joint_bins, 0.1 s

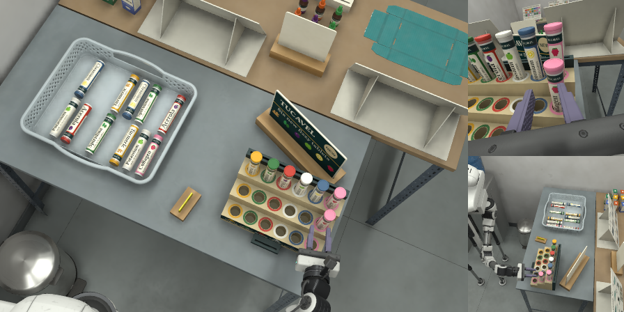R joints 103 49 -43 94 -92 68 -41, 608 -516 1046, 96 1 -26, 2 -100 4, 35. Torso joints 647. Base. Camera 193 -250 2494, 37 1 -93, 20 -98 7

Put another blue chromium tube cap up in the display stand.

129 123 127 136 133 132 117 81 128 128 128 128
